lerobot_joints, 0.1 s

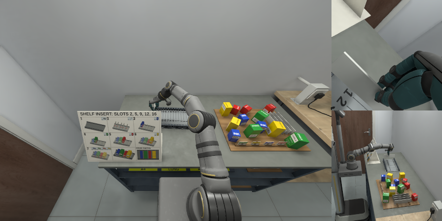R joints 1 64 34 44 10 64 -78, 592 242 104, 0 8 -100, 6 100 8, 0, tips 11 33 104, 19 43 105, 4 44 105. Torso joints 558. Base. Head 0 46. Camera 21 159 682, 70 0 -72, 0 -100 0
{"j1.pos": 0.7, "j2.pos": 64.0, "j3.pos": 34.3, "j4.pos": 44.3, "j5.pos": 10.2, "j6.pos": 64.2, "j7.pos": -77.7, "grip.pos": 0, "thumb_x.pos": 11.2, "thumb_y.pos": 33.1, "thumb_z.pos": 103.8, "index_x.pos": 18.9, "index_y.pos": 43.0, "index_z.pos": 105.1, "middle_x.pos": 3.8, "middle_y.pos": 43.6, "middle_z.pos": 105.3, "t1.pos": 558.3, "forward.pos": 0.0, "left.pos": 0.0, "turn_left.pos": 0.0, "pan.pos": 0.0, "tilt.pos": 45.9}

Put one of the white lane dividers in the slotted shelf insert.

{"j1.pos": 0.8, "j2.pos": 65.8, "j3.pos": 34.3, "j4.pos": 45.2, "j5.pos": 10.1, "j6.pos": 61.9, "j7.pos": -79.4, "grip.pos": 0, "thumb_x.pos": 12.7, "thumb_y.pos": 49.2, "thumb_z.pos": 96.9, "index_x.pos": 17.1, "index_y.pos": 33.6, "index_z.pos": 101.3, "middle_x.pos": 4.4, "middle_y.pos": 36.0, "middle_z.pos": 101.0, "t1.pos": 558.4, "forward.pos": 0.2, "left.pos": -0.1, "turn_left.pos": 0.0, "pan.pos": -0.1, "tilt.pos": 45.9}
